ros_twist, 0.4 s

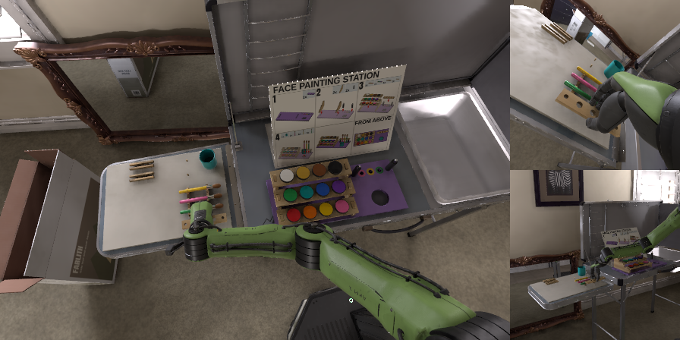R 440 -584 798, -3 -2 -100, -10 -99 3, 23, tips 15 27 124, 24 65 125, 6 65 125, -10 41 58. Base. Camera 317 -322 1691, -9 -40 -91, -96 27 -2

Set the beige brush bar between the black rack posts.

twist: {linear: {x: 0.000, y: 0.001, z: 0.013}, angular: {x: -0.01, y: 0.01, z: 0.00}}
gripper: {position: 0.008}
thumb: {thumb_x: 0.000, thumb_y: 0.000, thumb_z: 0.000}
index: {index_x: 0.000, index_y: 0.000, index_z: 0.000}
middle: {middle_x: 0.000, middle_y: 0.000, middle_z: 0.000}
ring: {ring_x: 0.000, ring_y: 0.004, ring_z: -0.002}
cmd_vel: {linear: {x: 0.000, y: 0.000}, angular: {z: 0.000}}
